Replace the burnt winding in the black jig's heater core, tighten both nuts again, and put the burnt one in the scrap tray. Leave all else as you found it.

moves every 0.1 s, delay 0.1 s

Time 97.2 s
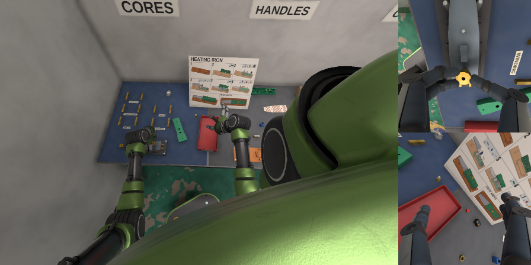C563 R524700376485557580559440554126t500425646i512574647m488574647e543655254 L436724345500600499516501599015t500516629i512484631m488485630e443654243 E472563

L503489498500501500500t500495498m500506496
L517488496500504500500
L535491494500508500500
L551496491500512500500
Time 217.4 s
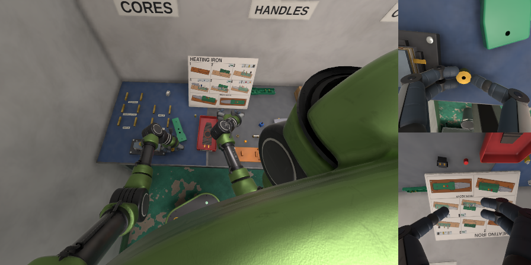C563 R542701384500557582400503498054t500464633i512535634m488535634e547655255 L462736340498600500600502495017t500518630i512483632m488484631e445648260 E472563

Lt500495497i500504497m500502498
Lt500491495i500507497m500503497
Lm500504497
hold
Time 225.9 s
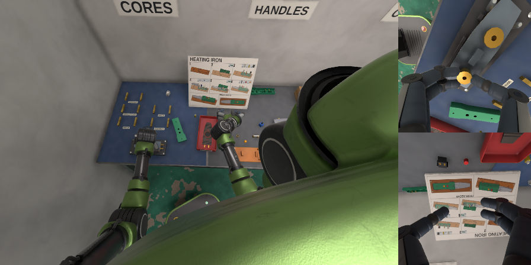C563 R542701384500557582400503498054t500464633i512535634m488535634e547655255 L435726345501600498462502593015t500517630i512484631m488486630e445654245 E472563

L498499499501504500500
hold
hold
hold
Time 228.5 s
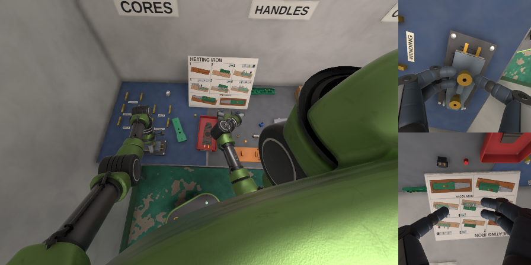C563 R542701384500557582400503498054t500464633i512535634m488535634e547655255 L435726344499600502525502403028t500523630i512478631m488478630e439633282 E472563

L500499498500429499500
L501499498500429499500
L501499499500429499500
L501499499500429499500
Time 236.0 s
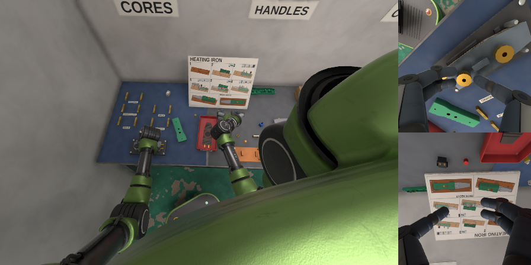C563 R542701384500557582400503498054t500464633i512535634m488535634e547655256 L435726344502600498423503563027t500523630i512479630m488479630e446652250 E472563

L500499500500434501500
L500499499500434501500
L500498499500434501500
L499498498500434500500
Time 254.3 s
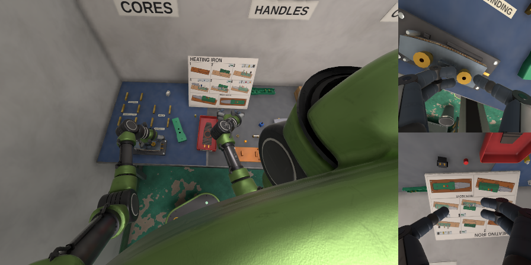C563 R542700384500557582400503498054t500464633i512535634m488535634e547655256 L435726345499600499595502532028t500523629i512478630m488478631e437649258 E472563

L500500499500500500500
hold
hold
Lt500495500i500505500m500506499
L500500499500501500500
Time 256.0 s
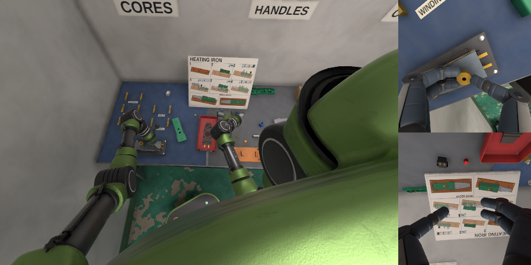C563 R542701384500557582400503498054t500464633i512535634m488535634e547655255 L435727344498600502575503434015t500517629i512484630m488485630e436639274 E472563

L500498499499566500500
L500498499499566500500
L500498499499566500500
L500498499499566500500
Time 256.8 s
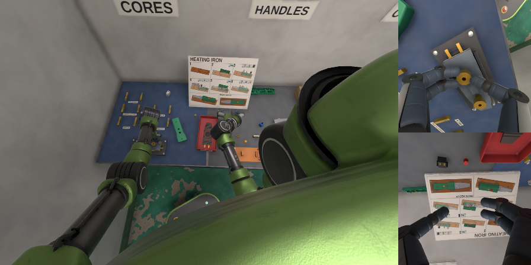C563 R542701384500557582400503498054t500464633i512535634m488535634e547655255 L435727344502600502436503423015t500516629i512484630m488485630e445636278 E472563

L501499498500566501500
L501499498500565502500
L501498499500561502500t500487492i500511494m500511494
L501498498500555502500
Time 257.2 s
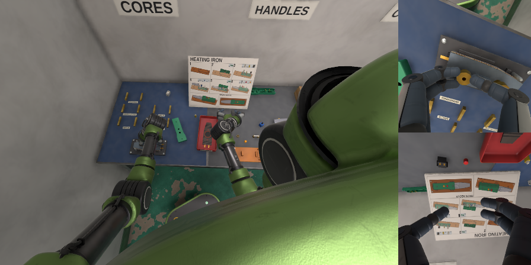C563 R542701384500557582400503498054t500464633i512535634m488535634e547655255 L435727344503600500401503488015t500516629i512484630m488485630e447645265 E472563

L501498498501547501500
L501498498501540501500
L501498498501532501500
L501498499501525501500
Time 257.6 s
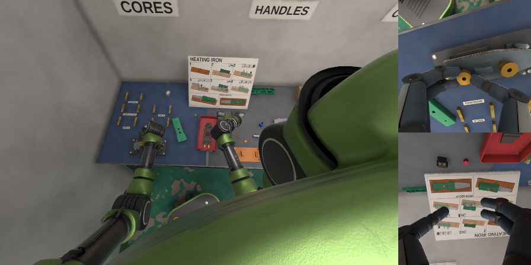C563 R542701384500557582400503498054t500464633i512535634m488535634e547655255 L435727344502600498409503541015t500517629i512485630m488485630e447650254 E472563

L501498499502516501500
hold
hold
hold
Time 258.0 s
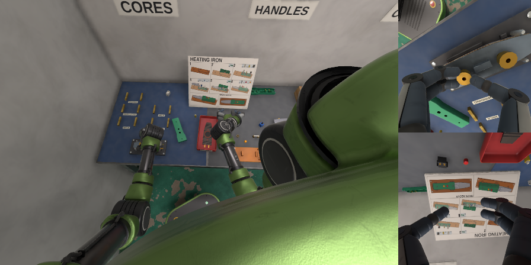C563 R542701384500557582400503498054t500464633i512535634m488535634e547655255 L435727344501600499418502557015t500517629i512485630m488485630e446652251 E472563

hold
L501499499500508500500
L501499499500517500500
L500498499501523500500
L500498499501524500500
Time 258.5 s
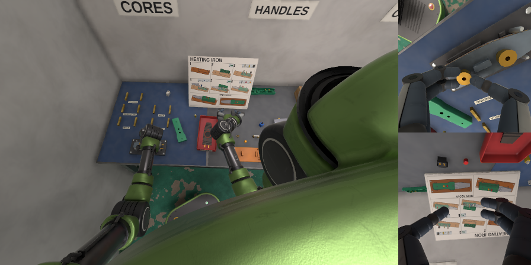C563 R542701384500557582400503498054t500464633i512535634m488535634e547655255 L435727344501600498422502563015t500517629i512485630m488485630e446652250 E472563

L500498499501517500500
hold
hold
hold
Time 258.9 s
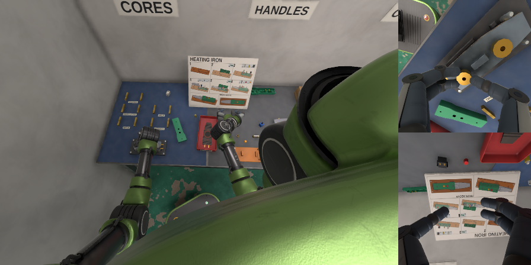C563 R542701384500557582400503498054t500464633i512535634m488535634e547655255 L435727344501600498438503578015t500517629i512485630m488485630e445653247 E472563

hold
hold
Lt500489495i500510494m500510495
L500497499t500491497i500508495m500508496
hold
Lt500491496
Lt500491495
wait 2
L500498499501509500500t500489493i500510493m500510494
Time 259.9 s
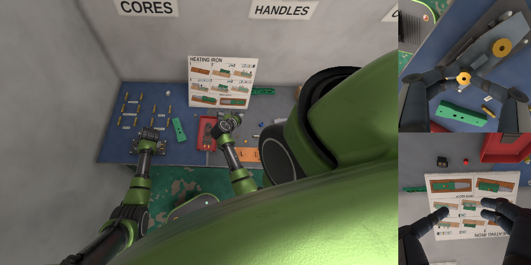C563 R542701384500557582400503498054t500464633i512535634m488535634e547655255 L435727344501600498438502578015t500517630i512484631m488485631e445653247 E472563

L500498499501517500500t500487493i500511493
L500497499501523500500t500488493i500510493
L500497499500523500500t500491495i500509494m500508495
L500497499500517501500
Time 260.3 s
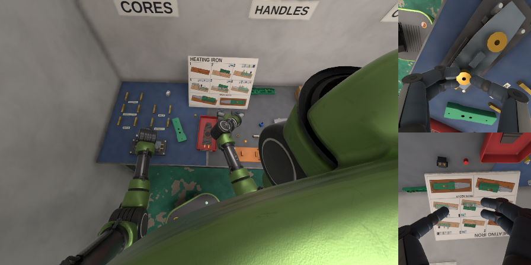C563 R542701384500557582400503498054t500464633i512535634m488535634e547655255 L435727344501600498454502589015t500516629i512484631m488485631e445653245 E472563

Lt500489494i500510493m500510494
L500498499501503500500t500488493i500511493m500511493
Lt500487492i500512492
hold
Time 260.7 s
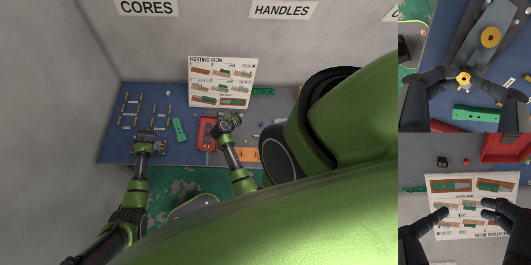C563 R542701384500557582400503498054t500464633i512535634m488535634e547655255 L435727344500600498464502593015t500516629i512484631m488485630e444654244 E472563

Lt500489494i500511493m500510494
L500497499t500494497i500506497m500505497
L500496500t500500501i500501500m500501500
L500496500500498500500t500502500i500499500m500499500
L500496500500494500500t500503500i500497500m500497500
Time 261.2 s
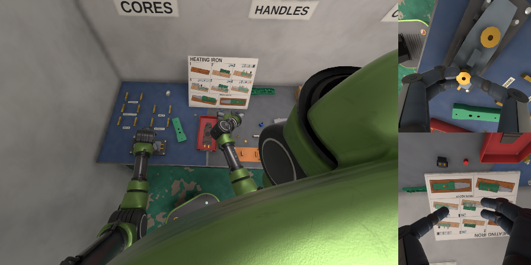C563 R542701384500557582400503498054t500464633i512535634m488535634e547655255 L435726345501600498464502593016t500517630i512484631m488484631e444654244 E472563

L500498499500484500500t500504499i500496499m500496499
L500500499500469500500t500504499i500495499m500494499
L500500499500454500500t500503500i500496500m500496500
L499499500500442501500t500502500
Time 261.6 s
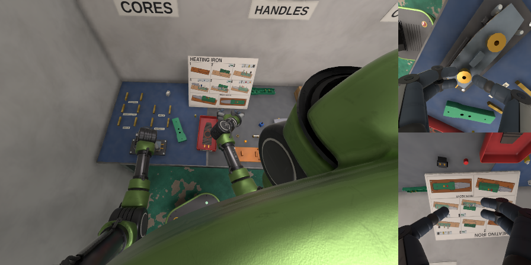C563 R542701384500557582400503498054t500464633i512535634m488535634e547655256 L435726345502600498444502583025t500521629i512480630m488480630e445653246 E472563

L499499499500435501500
L499499499500431501500
L499498499500442501500
L499498499500464501500
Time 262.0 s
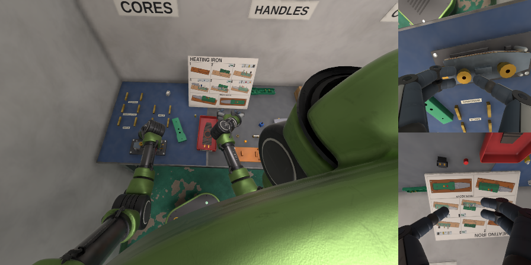C563 R542701384500557582400503498054t500464633i512535634m488535634e547655256 L435726345502600500403502522027t500523629i512478631m488479631e447650255 E472563

L500499499500484501500
hold
L500499499
hold
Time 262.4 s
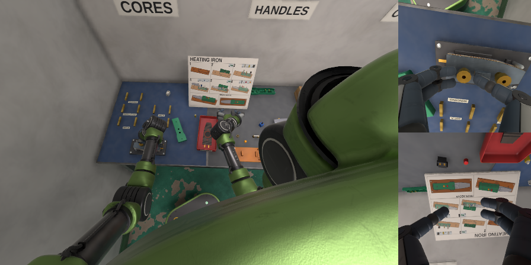C563 R542701384500557582400503498054t500464633i512535634m488535634e547655255 L435726345501600500400501500028t500523629i512478631m488479631e447647261 E472563

hold
hold
L500500499
L500501499
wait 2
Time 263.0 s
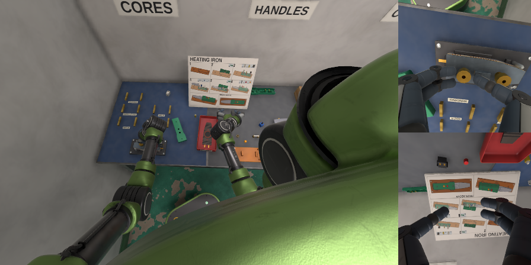C563 R542701384500557582400503498054t500464633i512535634m488535634e547655255 L435726345501600500400501500028t500523629i512478631m488479631e447647261 E472563

hold
L500500499t500496500i500504500m500504500
L500501499t500495500i500505500m500505500
L500501499500501499500i500505500m500505500
L501500499500502500500t500495500i500505500m500505500
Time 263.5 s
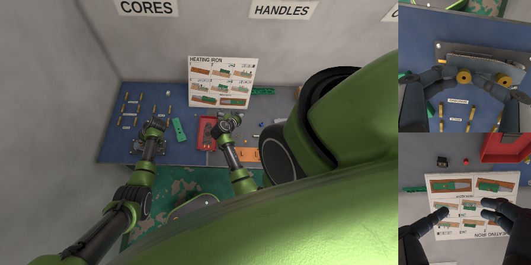C563 R542701384500557582400503498054t500464633i512535634m488535634e547655255 L435726345501600500400501500021t500519629i512481631m488482631e447647261 E472563

L501500499500504500500t500501500i500505500m500505500
L501500499500509500500t500499500i500501500m500501500
L501500499500523500500t500494497i500504498m500503498
L500500498500534500500t500487493i500507496m500506496
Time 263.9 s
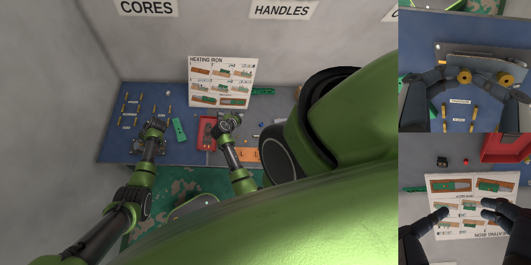C563 R542701384500557582400503498054t500464633i512535634m488535634e547655255 L435726345501600499400501508018t500520630i512484631m488485631e447647261 E472563

L500499498t500484490i500511494m500509495
L500499498501512500500
L500499498501514500500t500485491i500512494m500510495
L500499498501526500500
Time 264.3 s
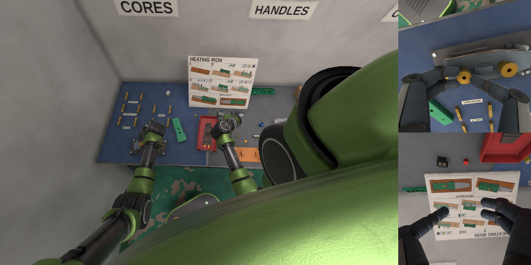C563 R542701384500557582400503498054t500464633i512535634m488535634e547655255 L435727345502600499406502534015t500517628i512484631m488486630e447650255 E472563

L500499498500536500500
L500499498500536501500
L499499498501531501500
L499499498501525500500
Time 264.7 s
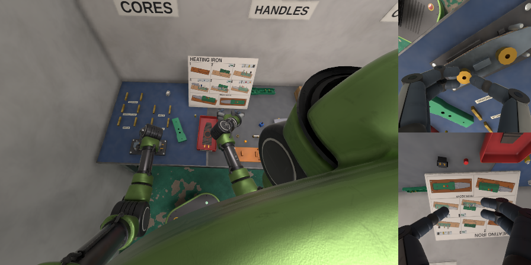C563 R542701384500557582400503498054t500464633i512535634m488535634e547655255 L435727345501600498425502566015t500517628i512484631m488486630e446652250 E472563

L499499498501516500500
hold
hold
hold
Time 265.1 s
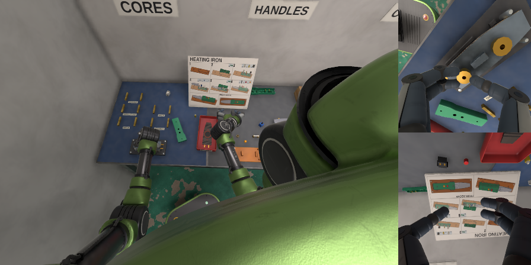C563 R542701384500557582400503498054t500464633i512535634m488535634e547655255 L435727345501600498438502579015t500517628i512484631m488486630e445653247 E472563

hold
L499498498t500493497i500507497m500505498
L499497499500499500500t500501500i500501500m500501500
L498497499500496500500t500502500i500499500m500499500
L498498499500490500500t500502500i500497500m500497500
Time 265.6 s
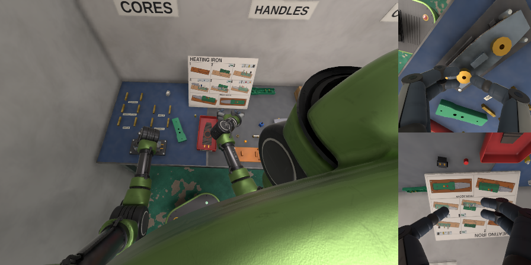C563 R542701384500557582400503498054t500464633i512535634m488535634e547655255 L435726345501600498438502578017t500518629i512483631m488485631e445653247 E472563

L499498499501477500500t500503499i500496499m500496499
L499499499500462500500t500504500i500495499m500494499
L499499499500447500500t500504500m500494499
L499499499500437501500t500502501i500498500m500496500
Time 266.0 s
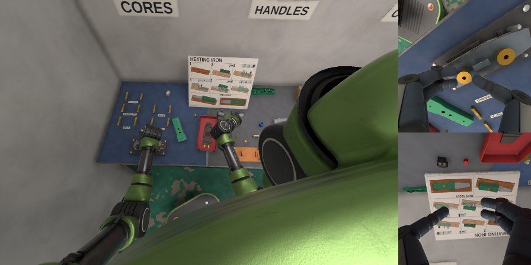C563 R542700384500557582400503498054t500464633i512535634m488535634e547655256 L435726345502600499418502557025t500522629i512479631m488480630e446652250 E472563

L500499499500432501500
L500499499500434501500
L500498499499453501500
L499498499499475501500
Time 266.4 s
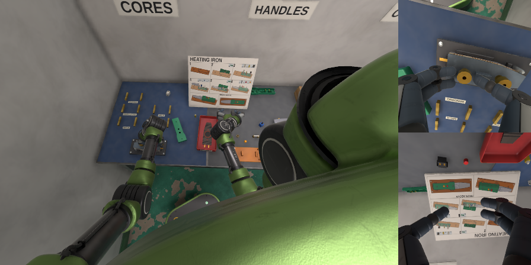C563 R542701384500557582400503498054t500464633i512535634m488535634e547655255 L435726345502600501401502484028t500523630i512478631m488478630e447647262 E472563

hold
hold
hold
hold
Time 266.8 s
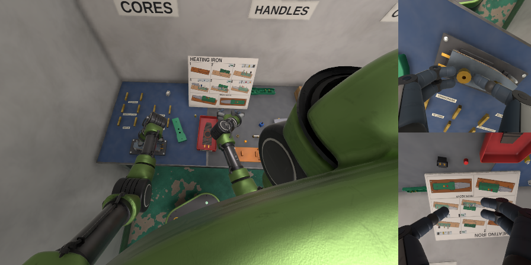C563 R542701384500557582400503498054t500464633i512535634m488535634e547655255 L435726344501600500404501471028t500523630i512478631m488478630e447644267 E472563

L500500499t500495500i500505500m500504501
L500501499
L500501499501501500500t500495500i500505500m500505500
L501501499501502500500t500495500i500505500m500505500
L501500499500504500500t500500499i500505500m500505500
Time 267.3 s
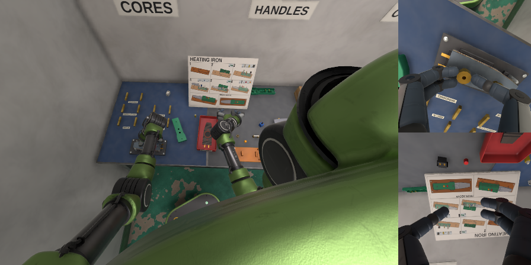C563 R542701384500557582400503498054t500464633i512535634m488535634e547655255 L435726345501600500404501471020t500519630i512482631m488481631e447644267 E472563

L501499499500509500500t500501500i500505500m500505500
L501500500500523500500i500500499m500505500
L501500499500534500500t500496498i500502498m500502498
L500500499500526500500t500489495i500506497m500504497
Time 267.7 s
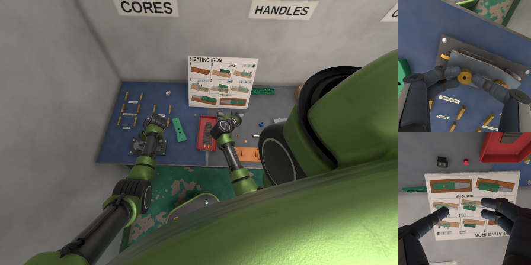C563 R542701384500557582400503498054t500464633i512535634m488535634e547655255 L435726345501600500402501482017t500520630i512485631m488486631e448645265 E472563

L500499498500512500500t500484491i500510495m500507495
L500499499500514500500m500508495
L501499499501526500500t500488492
L501499499501536500500t500489494i500509496m500507496
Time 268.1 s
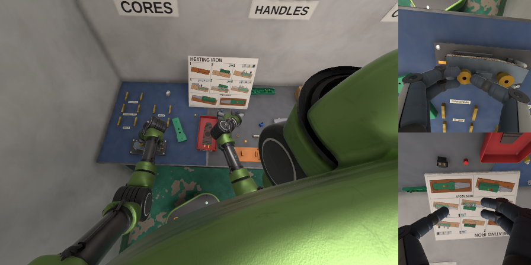C563 R542701384500557582400503498054t500464633i512535634m488535634e547655255 L435727345502600499400502507015t500517629i512485631m488486631e448648261 E472563

L500499499501536500500
L500499499501531500500t500488493i500511495m500509495
L500499499501524501500t500487492i500512494m500510494
L500499499501515501500t500486492
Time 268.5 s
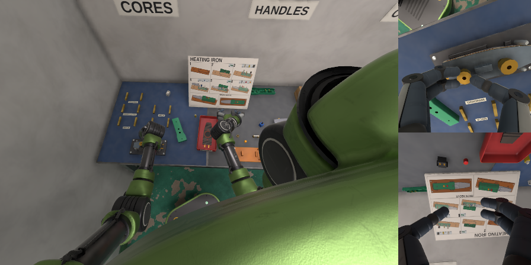C563 R542700384500557582400503498054t500464633i512535634m488535634e547655255 L435727345502600499411502545015t500517629i512484631m488486631e447651253 E472563

Lt500490494i500510495m500508495
L500499499500503500500t500490495i500509496m500507496
hold
hold
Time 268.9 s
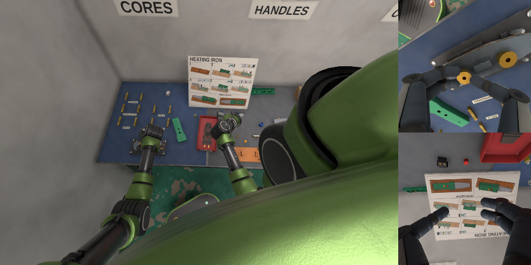C563 R542701384500557582400503498054t500464633i512535634m488535634e547655255 L435727345501600499418502557015t500517629i512484631m488486631e446652251 E472563

hold
L500498499t500495498i500505498m500504498
L500497499501499500500t500500499i500501500m500501500
L499497499501496500500t500502500i500499500m500498500
L499498499500491500500t500503500i500497500m500497500
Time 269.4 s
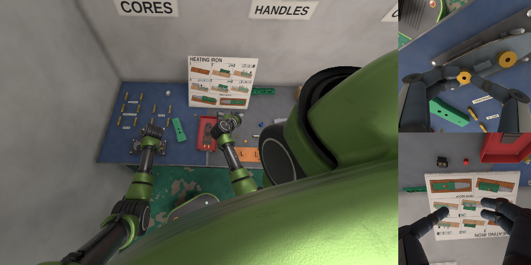C563 R542701384500557582400503498054t500464633i512535634m488535634e547655255 L435726345502600499418502557016t500518629i512484631m488485631e446652251 E472563

L499498499500477500500t500504500i500496500m500496500
L500499499500462500500i500494499m500493499
L499499499500447500500m500495499
L499499499500437501500i500497500
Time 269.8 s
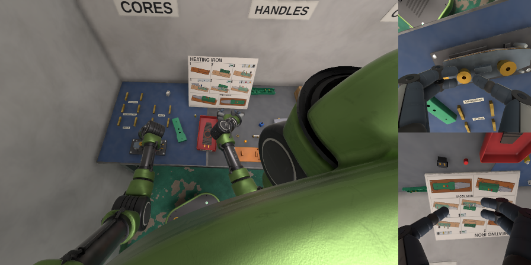C563 R542701384500557582400503498054t500464633i512535634m488535634e547655256 L435726345502600500405502530025t500522629i512480631m488480631e447650254 E472563

L499499499499432501500i500499500m500499500
L500499498499434501500
L499498498499453501500
L499498498499475500500
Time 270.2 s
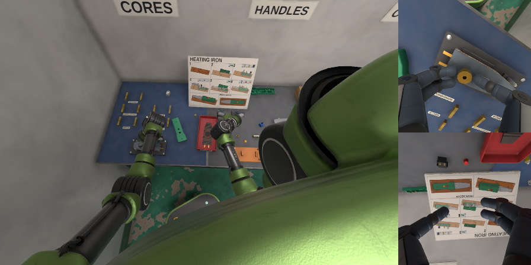C563 R542701384500557582400503498054t500464633i512535634m488535634e547655255 L435726345502600501410502456028t500523629i512478631m488478630e447643268 E472563

hold
hold
hold
hold
